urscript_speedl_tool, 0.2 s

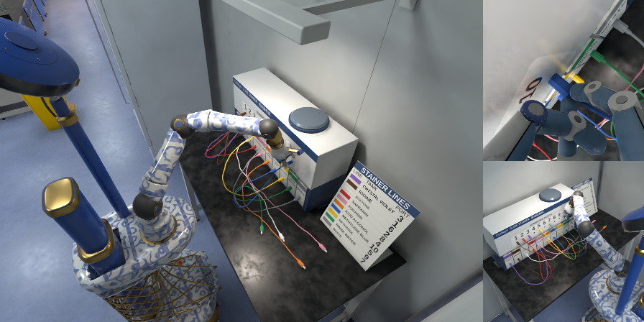R 174 833 831, 38 90 22, -78 44 -43, 22, tips 0 28 100, 8 12 146, -9 12 146. Base. Camera 1892, -2 70 71, 100 3 0

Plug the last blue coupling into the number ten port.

speedl(in_tool([-0.003, 0.045, 0.002, 0.00, 0.00, 0.00]), a=5)
rq_move(252)
set_thumb([0.000, 0.000, 0.010])
set_index([0.000, 0.000, 0.000])
set_middle([0.000, 0.000, 0.000])
set_base([0.000, 0.000, 0.00])
